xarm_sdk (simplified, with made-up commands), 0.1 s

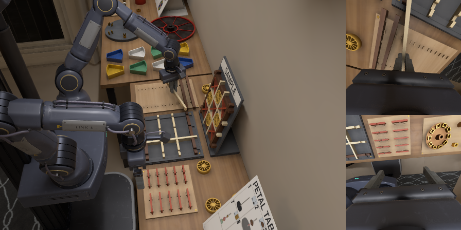R 322 -307 239, 0 0 -100, 0 -100 0, 110. L 496 237 65, 1 1 -100, -96 -29 -2, 7. Base. Camera 372 -904 1073, 7 69 -72, 99 -13 -3
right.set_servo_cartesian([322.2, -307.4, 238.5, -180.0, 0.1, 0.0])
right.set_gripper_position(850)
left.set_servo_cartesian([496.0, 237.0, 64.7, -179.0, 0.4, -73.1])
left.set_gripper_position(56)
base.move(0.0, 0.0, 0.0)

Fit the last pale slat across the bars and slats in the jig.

left.set_servo_cartesian([487.5, 213.2, 65.0, -178.8, 0.9, -64.6])
left.set_gripper_position(2)
base.move(0.0, -0.1, 0.0)
